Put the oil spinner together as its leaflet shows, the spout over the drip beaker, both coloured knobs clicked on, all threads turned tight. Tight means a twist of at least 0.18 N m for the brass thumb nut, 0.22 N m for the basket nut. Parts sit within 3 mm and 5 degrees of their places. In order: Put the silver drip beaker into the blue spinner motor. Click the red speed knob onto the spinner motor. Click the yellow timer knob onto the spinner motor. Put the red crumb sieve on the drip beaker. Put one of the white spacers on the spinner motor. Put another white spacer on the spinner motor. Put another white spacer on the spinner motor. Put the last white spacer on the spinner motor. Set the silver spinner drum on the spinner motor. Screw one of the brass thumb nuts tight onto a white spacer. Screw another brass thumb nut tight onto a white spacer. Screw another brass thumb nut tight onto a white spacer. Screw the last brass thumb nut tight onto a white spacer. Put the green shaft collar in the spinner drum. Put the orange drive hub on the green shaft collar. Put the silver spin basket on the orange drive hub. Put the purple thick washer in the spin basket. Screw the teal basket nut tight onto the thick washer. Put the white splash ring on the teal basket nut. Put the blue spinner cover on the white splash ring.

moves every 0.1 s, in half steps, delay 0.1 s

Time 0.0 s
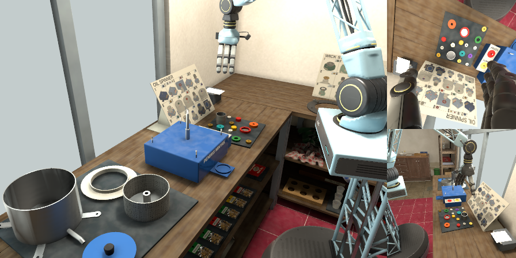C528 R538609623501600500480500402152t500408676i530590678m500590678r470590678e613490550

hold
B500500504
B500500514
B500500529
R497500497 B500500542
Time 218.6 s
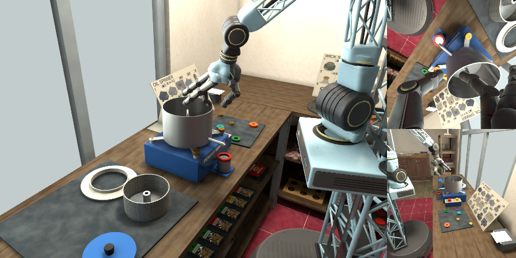C528 R521615518486597520402489484035t500470676i530624657m500528678r470625657e622479490

R542494621497516497500
R539506623497518499500
R536520622497518499500
R534530620497518499500
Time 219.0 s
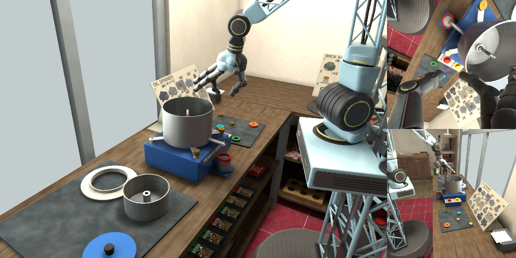C528 R531615547489598517401489497035t500470676i530624657m500528678r470625657e622479492

R530540613497518499500
R527548604497518499500
R525552596499516498500e382516502
R522556588499516498500e386522513
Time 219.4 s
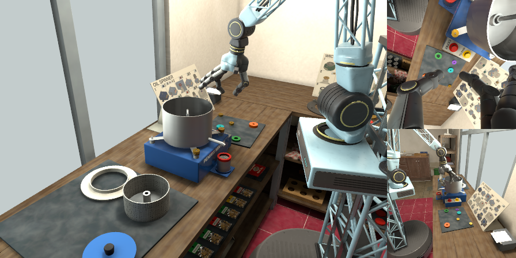C528 R538624569492599515401491510035t500470676i530624657m500528678r470624657e601481492

R521556580499514498500e397528528
R522560578497514499500e407532542
R520564572498514501500
R519568570500514500500
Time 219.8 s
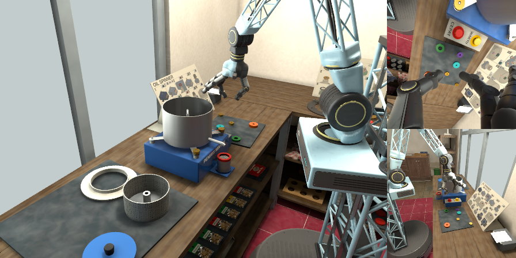C528 R541635583494599513402492520035t500470676i530624657m500528678r470624657e584486497

R517576571500514500500
R518582573497516499500
R519590577497516499500
R517596577498514501500
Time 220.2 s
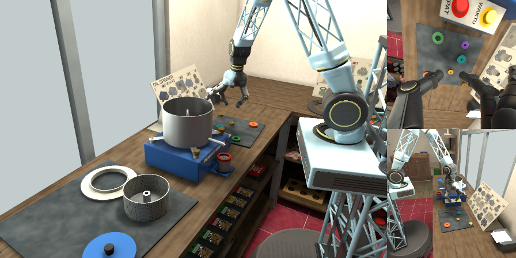C528 R545652599497599511405494531035t500470676i530624657m500528678r470624657e568496513

R515596576500514500500
R513592573500512500500
R509574557500510500500e468560574
R507554543500506500500e479546552
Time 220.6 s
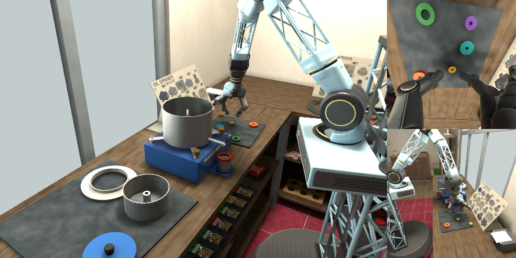C528 R548672614499600510409495540035t500470676i530624657m500528678r470624657e557510534

R501528523e491524530
R501510508e500506511
hold
hold
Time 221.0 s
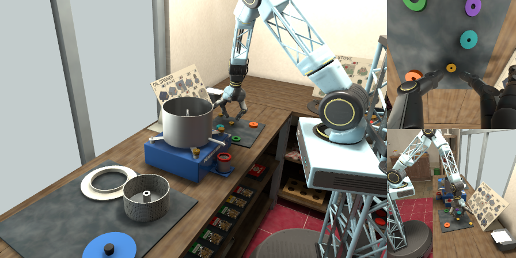C528 R549677619499600510409495542035t500470676i530624657m500528678r470624657e554517541

hold
hold
R498518501
R499536503t500503499i500498502m500496499r500498501
R499540503t500501500i500501500m500500501r500500499
